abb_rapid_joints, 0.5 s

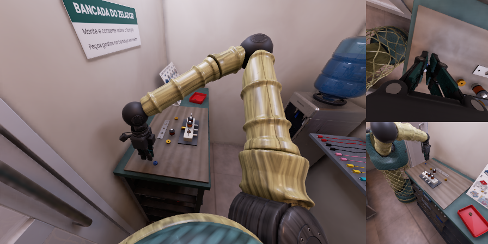R joints 129 42 58 135 -72 -68 34, 506 -109 74, 0 0 -100, 73 -69 0, 8. Torso joints 563. Head -34 38. Camera 122 -49 544, 65 -44 -61, -56 -83 0
MoveAbsJ [128.8,42.4,58.0,134.5,-71.9,-68.5,33.9], vmax, fine, tool0;
g_MoveTo 7.6;
Set_torso [562.9];
Set_head [-34.1,37.9];

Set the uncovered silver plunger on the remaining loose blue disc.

MoveAbsJ [127.7,44.0,57.0,136.2,-74.4,-68.1,34.7], vmax, fine, tool0;
g_MoveTo 5.1;
Set_head [-34.0,37.9];
